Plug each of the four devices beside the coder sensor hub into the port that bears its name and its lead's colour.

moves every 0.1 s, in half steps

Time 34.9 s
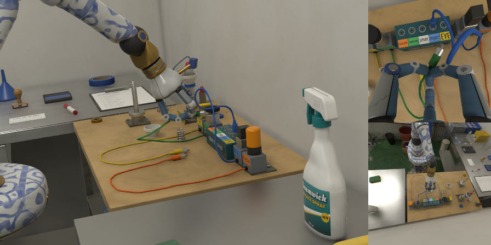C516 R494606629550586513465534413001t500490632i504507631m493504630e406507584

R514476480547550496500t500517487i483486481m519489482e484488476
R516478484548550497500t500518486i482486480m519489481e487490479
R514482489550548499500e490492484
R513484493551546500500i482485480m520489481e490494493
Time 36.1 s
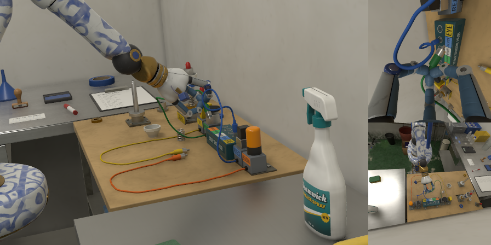C516 R506598629572557540431555546001t500490632i504507631m493504630e404507585

R524510530559532511500
R528512534559528511500e538528518
R532518544558526513500
R535522552551522511500
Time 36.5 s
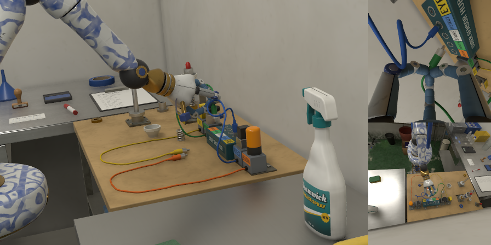C516 R511600636576546546439525575001t500490632i504507631m493504630e412512589

R537524551540516509500e542542531
R535524547528510506500e528542545
R525518537514504503500e515532544
R515512527e507522533
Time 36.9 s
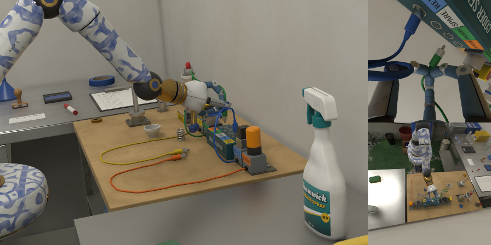C516 R519606647578539549447499585001t500490632i504507631m493504630e419521597

R508504511t500517487i483486482m518489483e503510517
Rt500513491i487488487m514492488
Rt500509494i492491492m510494493
Rt500509494m509495493
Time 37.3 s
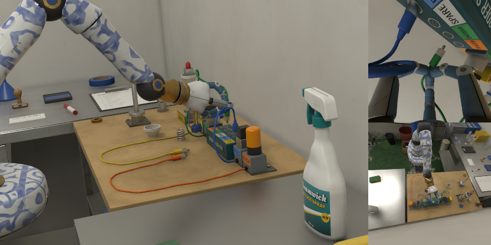C516 R520606649578538549447500585001t500490633i504507631m493504631e419522599

Ri493491492
R500500500t500508495i495492494m507496495
Rt500505497i498494497m503498498
R500502500t500504498i499495498
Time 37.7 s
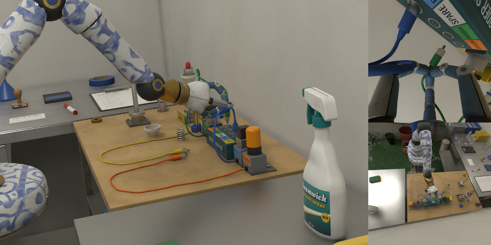C516 R520606649578538549447500585002t500490633i504507632m493504631e419522599

R497510497497502497500m503498498e489510534
R496514496494500492500e474518571
R496514501493500490500e472524576
R499512501494500492500e477526565
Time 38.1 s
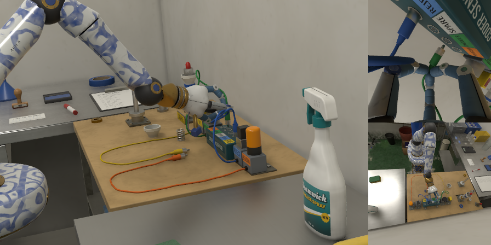C516 R520609649580537548447505585002t500490633i505507632m493505632e416525610

R500512500e486522545
R500510500e493516527
R501508499e496512516
R501510499e499510513
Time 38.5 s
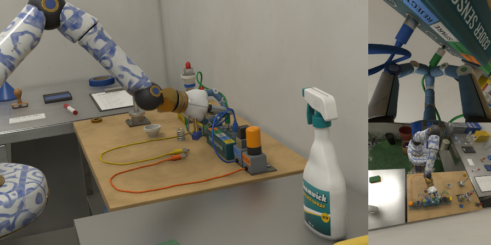C516 R520611648581536547447507585002t500490633i505507632m493505632e414529617

R500512500t500505497e499512516
R500514500e497514517
R500516500i498494497e497518517
R500518500i497494497m504497497e497518517
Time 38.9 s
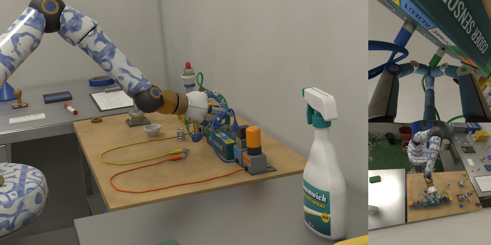C516 R520612648581535547447507585003t500490633i504507632m492505632e413532620

R501518499t500506496i497493496m505497496e499516516
R501518501t500507496i497493496m506496496e500514514
R501516501i496493495m508496495
Rt500508495i496492495
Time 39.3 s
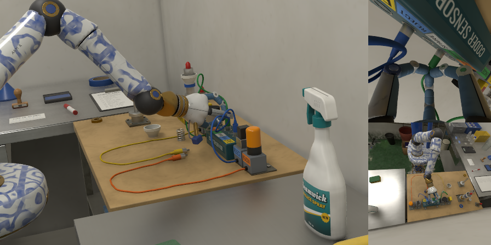C516 R520614648581535547447507585003t500490633i503507631m491504631e412534622

R501504499i495492494m509496495
R501500499t500509494m510495494
R500496500i494491493m510495493
R500494500t500510494i493491492m511494493
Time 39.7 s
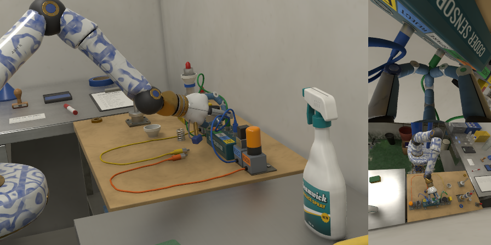C516 R520614648581536547447507585002t500490633i504507632m492504631e412533622

Rt500510493i492490491m511494492
Rt500511493m512494492
Rt500511492i491490490m512493491
R500496500i490489489m513493490
Rt500512492i489490489
R500498500t500509493i492492492m510495492
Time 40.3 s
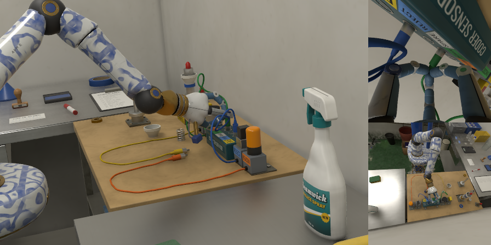C516 R520613648581536547447507585002t500490633i504507632m492504631e412533622

R500500500t500504497i499496497m504498498
Rt500495499i508502501m495504501
Rt500494499i509502501m493504501
Rt500494500i508501501m493504501
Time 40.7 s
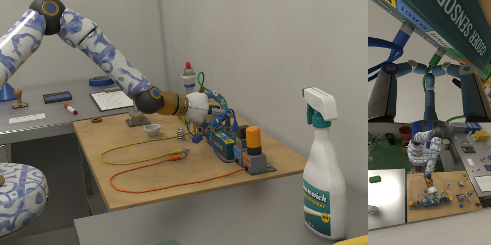C516 R520613649581536547447507585011t500486632i509509632m489507632e412533622

Ri507500501m493503501
Rt500499500i506499501
Rt500499500i508499501m495502501
R499500496t500499500i508499502
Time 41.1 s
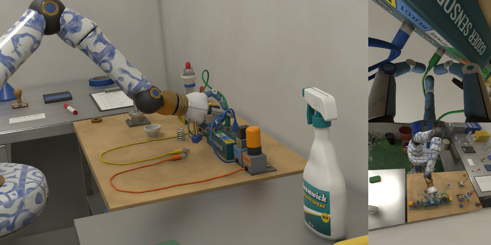C516 R520613649581536547447507585019t500483632i513510631m483510633e412533622

R494500494i508499502
R496500496t500499500i507498502
Rm501500500
Rm502499500
Ri500499500
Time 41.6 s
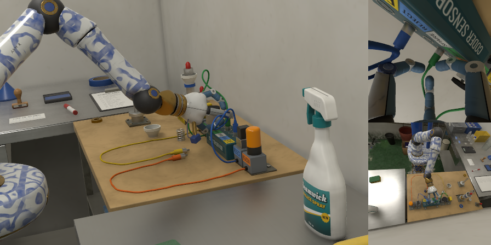C516 R519613648581536547447507585024t500482632i520509633m483510633e412532622

R500498497m502499499
R487492490497500500500i498499500
R470486482492496500500
R445476470479490499500i497500500
